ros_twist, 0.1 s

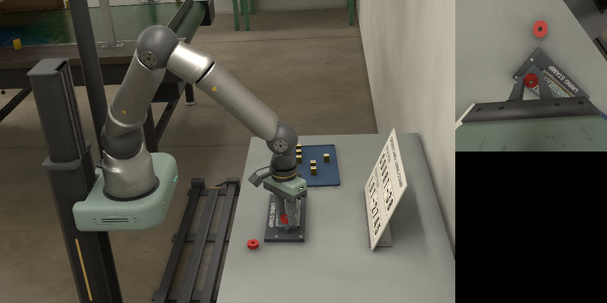R 495 -174 59, 0 0 -100, -72 69 0, 28. Base. Camera 596 -1552 977, -15 87 -46, 99 12 -9

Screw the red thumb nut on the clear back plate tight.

twist: {linear: {x: 0.000, y: 0.000, z: 0.000}, angular: {x: -0.01, y: -0.01, z: -0.46}}
gripper: {position: 0.000}
cmd_vel: {linear: {x: 0.000, y: 0.000}, angular: {z: 0.00}}
